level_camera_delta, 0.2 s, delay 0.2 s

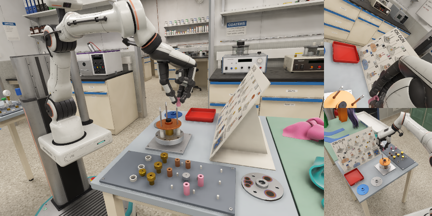R 41 181 624, 5 100 1, 88 -5 46, 4, tips 22 54 176, 33 80 178, 9 79 178, -15 61 79, -31 59 72. Base. Camera 373, -2 33 94, 100 7 0

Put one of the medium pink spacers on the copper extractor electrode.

R494495523501496501496t500510497i499496498m500493497r500500500l501500500 B500500500
